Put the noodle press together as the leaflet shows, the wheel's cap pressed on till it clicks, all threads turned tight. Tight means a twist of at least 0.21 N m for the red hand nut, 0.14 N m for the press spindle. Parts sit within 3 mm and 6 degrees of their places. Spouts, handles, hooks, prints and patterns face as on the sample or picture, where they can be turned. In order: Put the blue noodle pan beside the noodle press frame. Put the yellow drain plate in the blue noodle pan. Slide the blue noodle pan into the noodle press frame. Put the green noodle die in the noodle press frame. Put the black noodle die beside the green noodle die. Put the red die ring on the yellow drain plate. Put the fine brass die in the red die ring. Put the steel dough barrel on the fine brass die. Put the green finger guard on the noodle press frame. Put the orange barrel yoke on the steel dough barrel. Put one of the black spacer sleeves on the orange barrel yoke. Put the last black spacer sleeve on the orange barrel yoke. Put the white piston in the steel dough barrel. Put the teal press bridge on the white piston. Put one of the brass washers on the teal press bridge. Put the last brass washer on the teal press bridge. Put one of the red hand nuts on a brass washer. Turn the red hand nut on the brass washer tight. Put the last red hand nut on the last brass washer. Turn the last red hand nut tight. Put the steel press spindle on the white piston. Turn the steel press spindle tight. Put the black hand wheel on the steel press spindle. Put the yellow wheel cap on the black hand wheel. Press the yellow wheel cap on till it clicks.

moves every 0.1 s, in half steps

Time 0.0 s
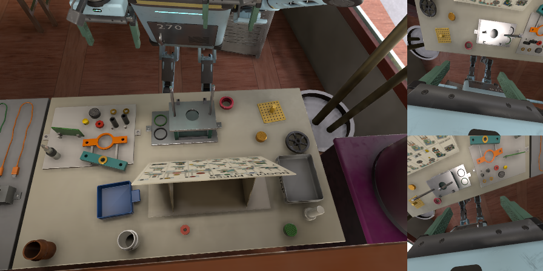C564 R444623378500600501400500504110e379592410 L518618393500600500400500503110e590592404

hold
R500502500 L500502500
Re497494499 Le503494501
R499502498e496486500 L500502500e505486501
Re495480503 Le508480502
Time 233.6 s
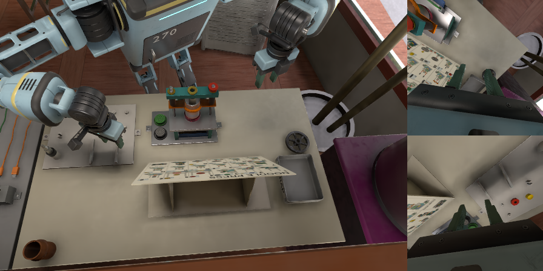C564 R433685336500600501406499535044e358629354 L553653374500600499588500548044e596614437

L553510504502464499500
L551510505502466499500e514496529
L551508505500466500500e513496527
L552506502500466500500
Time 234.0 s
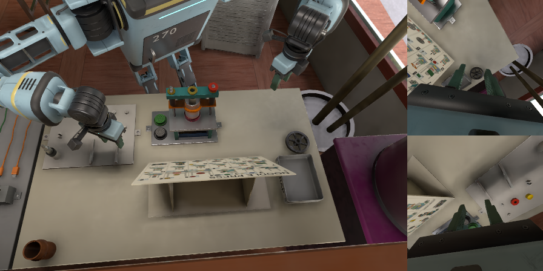C564 R433685336500600501406499535044e358628354 L564655375500600500572500570044e600614443

L550510503500466500500
L543504503499472498500
L529504502500480500500
L519502501500488500500
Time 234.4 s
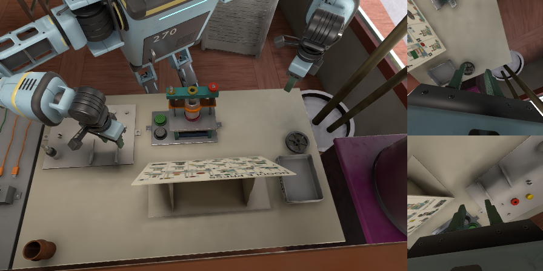C564 R433685336500600501406499535044e358629354 L573657376500600500555500583044e602616447

L509500499500494500500
hold
hold
B499501499
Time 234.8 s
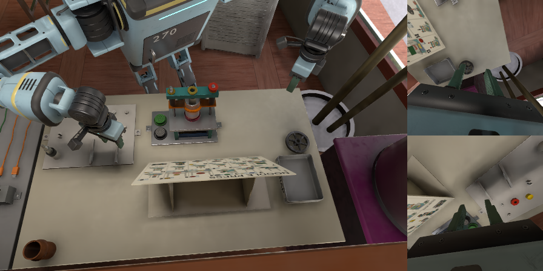C564 R433685336500600501406499535044e358629354 L575657376500600500553500585044e602616448

B495504490
B488511473
B480519455
L500498507 B474525444
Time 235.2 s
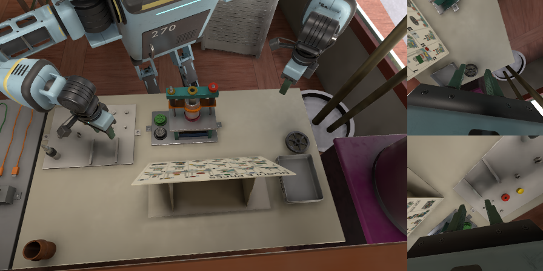C564 R422685347500600501410499544044e352629369 L567657373500600500561500579044e602616444

B473526441
B475524446
B481519457
B488511474
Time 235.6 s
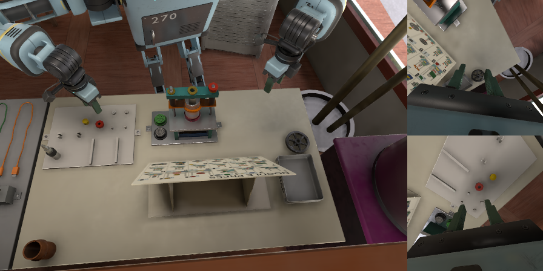C564 R410685370500600501418500557044e342629404 L557657374500600500572500569044e601616437

hold
hold
hold
hold
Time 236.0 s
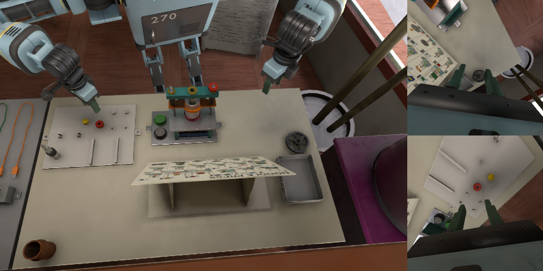C564 R409685369500600501418499558044e342629406 L556657373500600500573500569044e601616436

hold
hold
hold
hold
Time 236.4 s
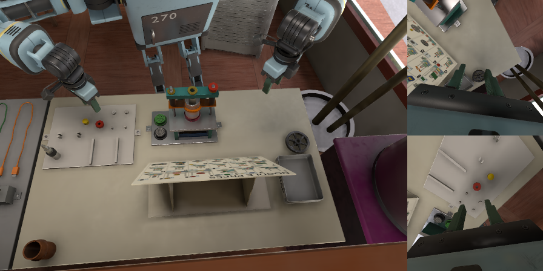C564 R409685370500600501418499558044e342629406 L556657373500600500573500569044e601616436

hold
hold
R500504500500496500500
R497508499500490500500
R497514499500480500500
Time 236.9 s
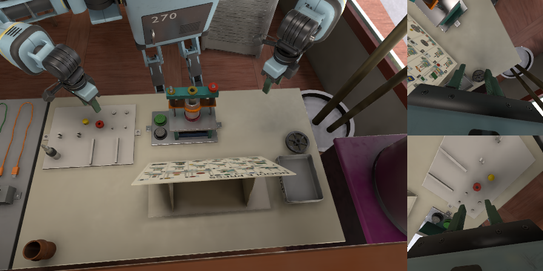C564 R409686370500600501415499553044e342629407 L556657373500600500573500569044e601616436

R497520499500472500500
R496524500500466500500
R495526499500464500500
R496526498500464500500
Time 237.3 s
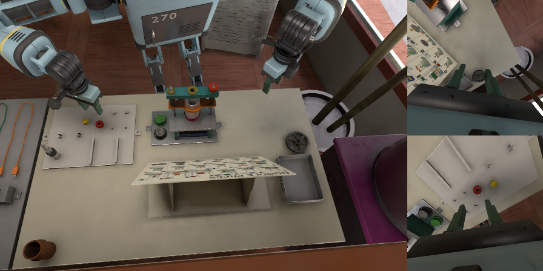C564 R408692370500600501404499530044e342630407 L556657373500600500573500569044e601616436

R497526499500462500503
R495524499498462501500
R495526499498464501500
R495526499500464500500
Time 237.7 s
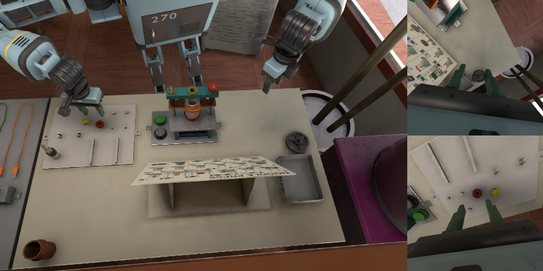C564 R407698369499600501400499501047e342630407 L556657373500600500573500569044e601616436

R496526500500462500503
R497526499500462500500
R496526500500464500500
R496524498500466500500
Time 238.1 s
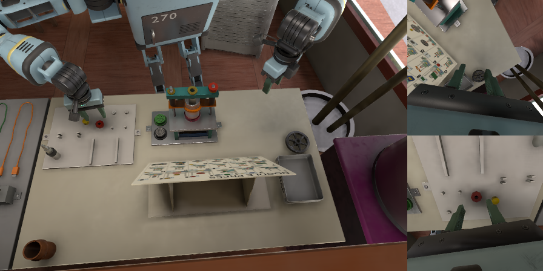C564 R406703369499600501404500473050e342631407 L556657373500600500573500569044e601616436

R496522500500470500500
R497518499500478500500
R497514499500488500500
R500512500500494500500
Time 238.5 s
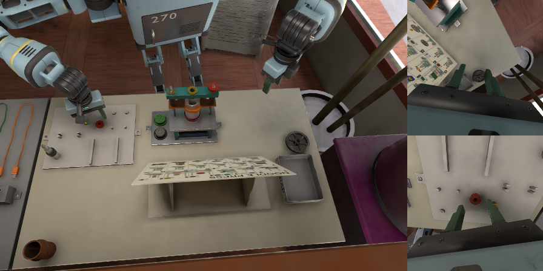C564 R405707369499600501409500459050e342632406 L556657373500600500573500569044e601616436

R500510500
R500506500
R500504500
hold
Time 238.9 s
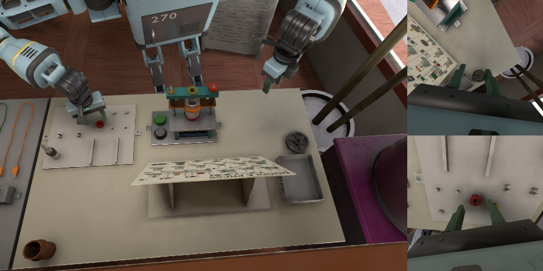C564 R405708369499600501409500459050e342632406 L556657373500600500573500569044e601616436

R500500500
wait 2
R500508500500498500500
R499518498
R497530499500496500500
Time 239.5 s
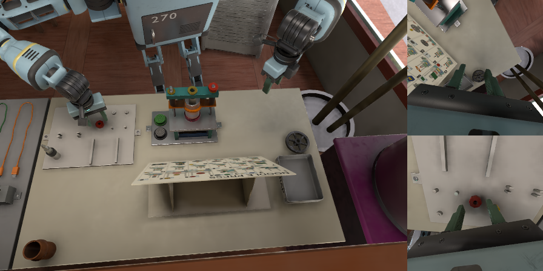C564 R405711369499600501409500458050e342633406 L556657373500600500573500569044e601616436

R497534499
R499530498500498500500
R502522499
R500512500
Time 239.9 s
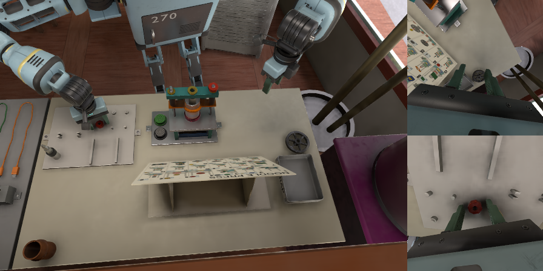C564 R405717369499600501410500456050e343634404 L556657373500600500573500569044e601616436

hold
hold
R500500500500500500460
R500500500500500500460
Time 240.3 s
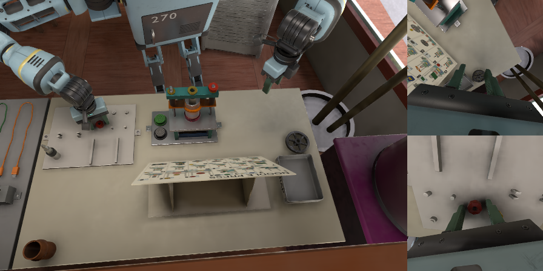C564 R405717369499600501410500456040e343634404 L556657373500600500573500569044e601616436

R500500500500500500460
R500500500500500500467
hold
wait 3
R500492500
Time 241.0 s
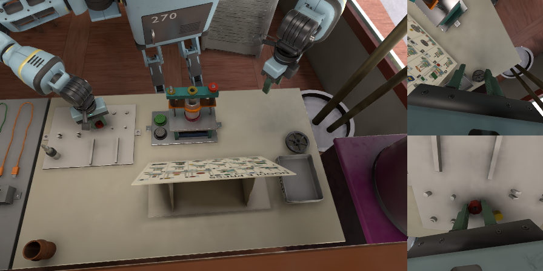C564 R405717369499600501410500456029e343634404 L556657373500600500573500569044e601616436

R500484500
R503482501500508500500
R504482500500520500500
R509478499500528500500
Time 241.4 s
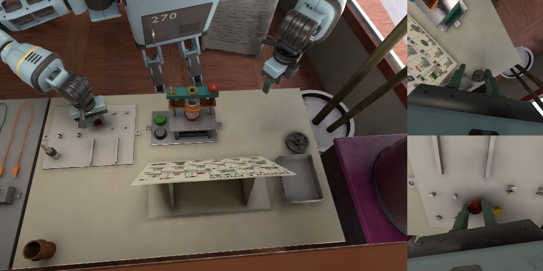C564 R406713369499600501406500466029e343633405 L556657373500600500573500569044e601616436

R512476500500534500500
R514476501500536500500
R515476498500536500500
R516476500500536500500
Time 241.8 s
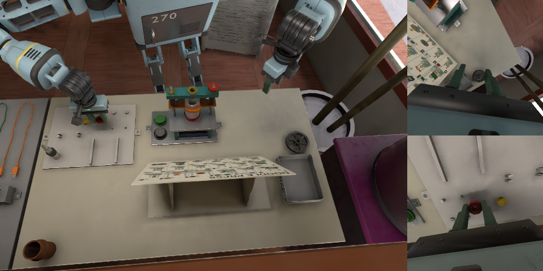C564 R409708369499600501400499492029e343633403 L556657373500600500573500569044e601616436

R516478500500536500500
R516478500500536500500
R516478500500536500500e506492487
R516478500500536500500
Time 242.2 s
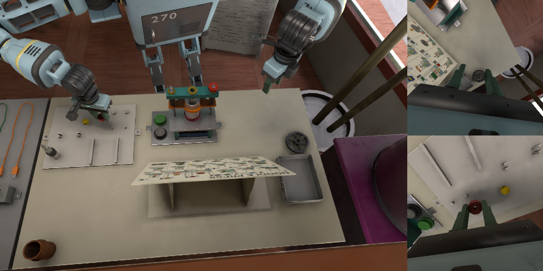C564 R412703369499600500402499520029e345632401 L556657373500600500573500569044e601616436

R518478499500536500500
R519478501500536500500
R519478501500536500500
R517480502500536500500
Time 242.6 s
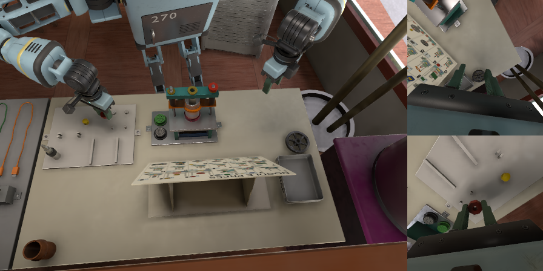C564 R416698369499600501411499546029e347632398 L556657373500600500573500569044e601616436

R516478500500536500500
R518478499500536500500
R520478498500536500500
R519480501500536500500
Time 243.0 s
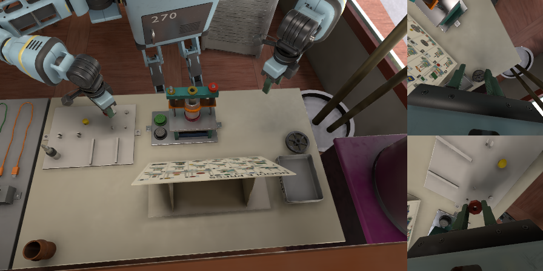C564 R420693369499600500428499569029e349631395 L556657373500600500573500569044e601616436

R519480501500536500500
R519478501500536500500
R519478501500536500500e513490483
R518480499500536500500e512488484
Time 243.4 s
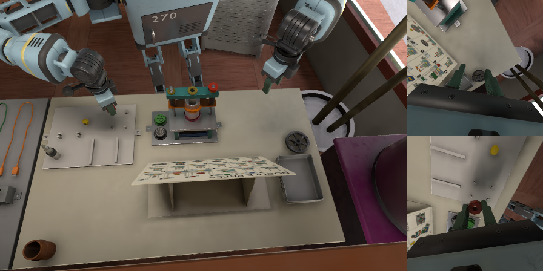C564 R425688369499600500449499586029e351630391 L556657373500600500573500569044e601616436

R518480499500536500500
R519480501500536500500
R519478501500536500500
R519480501500536500500
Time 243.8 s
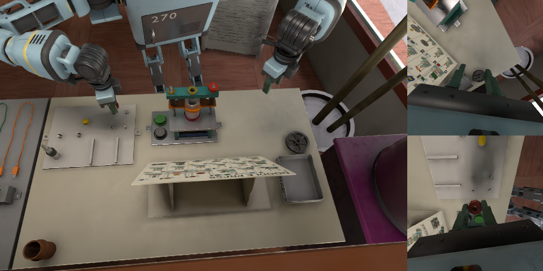C564 R429684369499600500475499597029e354629388 L556657373500600500573500569044e601616436

R521480500500536500500
R521480500500536500500
R518480499500536500500
R519480501500536500500
